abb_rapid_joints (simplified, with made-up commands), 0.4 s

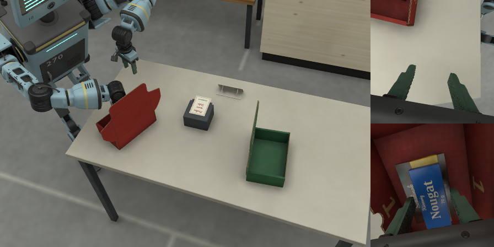R joints 116 5 -103 71 -86 77 -24, 544 15 52, 0 0 -100, 100 0 0, 59. L joints 144 47 -113 127 -76 78 -14, 395 193 173, -1 0 -100, -100 -2 1, 56. Torso joints 406. Base. Camera 1629 -488 1445, -48 39 -78, 69 72 -7
T_ROB_R: MoveAbsJ [116.0,4.5,-103.3,71.2,-86.0,77.0,-23.6], v10, fine, tool0;
T_ROB_R: g_MoveTo 59.2;
T_ROB_L: MoveAbsJ [144.0,46.7,-112.8,126.6,-75.6,77.8,-14.3], v10, fine, tool0;
T_ROB_L: g_MoveTo 55.8;
Set_torso [405.7];
Set_base [0.0,0.0,0.0];

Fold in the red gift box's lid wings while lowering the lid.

T_ROB_R: MoveAbsJ [117.7,6.3,-101.6,73.6,-85.0,77.2,-23.2], v30, fine, tool0;
T_ROB_L: MoveAbsJ [142.6,47.9,-111.1,122.9,-74.4,76.2,-18.7], v40, fine, tool0;
T_ROB_L: g_MoveTo 33.8;
